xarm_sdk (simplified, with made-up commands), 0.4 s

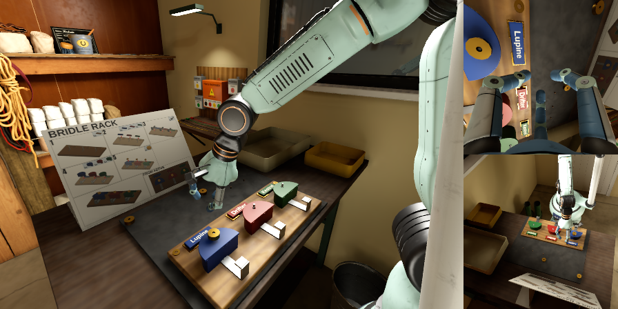R 370 199 113, 31 15 -94, 93 -27 27, 38, tips 0 -27 146, 23 13 147, -24 13 147. Base. Camera -48 410 446, 75 -52 -41, -56 -83 0
arm.set_servo_cartesian([369.6, 198.7, 113.0, 164.1, -13.0, 77.5])
arm.set_gripper_position(228)
arm.move_thumb(0.0, -27.1, 146.5)
arm.move_index(23.4, 13.4, 146.6)
arm.move_middle(-23.6, 13.4, 146.6)
base.move(0.0, 0.0, 0.0)

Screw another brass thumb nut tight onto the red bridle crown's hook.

arm.set_servo_cartesian([440.8, 170.7, 100.8, 156.5, 4.0, 119.6])
arm.set_gripper_position(227)
arm.move_thumb(0.0, -26.5, 146.5)
arm.move_index(23.4, 13.5, 146.5)
arm.move_middle(-22.8, 13.5, 146.6)
base.move(-0.1, 0.1, 0.0)
